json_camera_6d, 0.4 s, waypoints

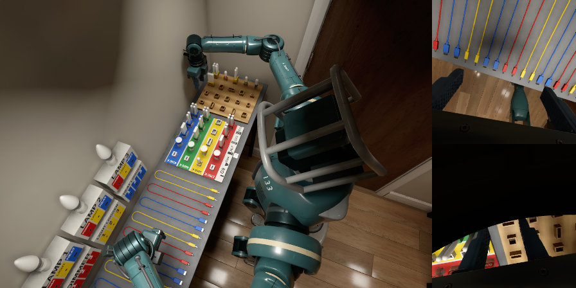R -77 -284 1168, 4 49 87, 37 -81 45, 42. L -183 337 750, 4 48 87, 27 -85 46, 110. Base. Camera 1045, -4 -48 -87
{"right": {"position": [-0.077, -0.284, 1.168], "rotation": [-0.929, -0.301, 0.216, 0.369, -0.815, 0.447], "gripper": 0.042}, "left": {"position": [-0.183, 0.337, 0.750], "rotation": [-0.963, -0.217, 0.162, 0.268, -0.848, 0.457], "gripper": 0.110}, "base": [0.000, 0.000, 0.000]}

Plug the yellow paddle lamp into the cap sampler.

{"right": {"position": [-0.029, -0.370, 1.253], "rotation": [-0.926, -0.312, 0.214, 0.376, -0.817, 0.437], "gripper": 0.042}, "left": {"position": [-0.183, 0.337, 0.750], "rotation": [-0.963, -0.216, 0.162, 0.268, -0.848, 0.457], "gripper": 0.110}, "base": [0.000, 0.000, 0.000]}
